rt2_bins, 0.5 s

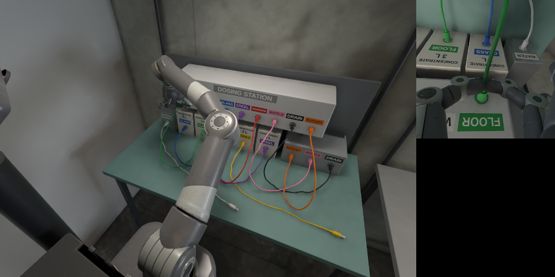R 685 411 1056, 41 12 -90, -19 98 5, 0, tips 0 -13 158, 30 107 170, 0 7 161, -30 108 170. Base. Camera -73 -213 1648, 65 40 -65, 50 -86 -2

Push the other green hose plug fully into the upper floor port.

0 130 129 129 128 128 128 222 128 109 134 128 142 118 128 156 139 128 142 117 128 128 128
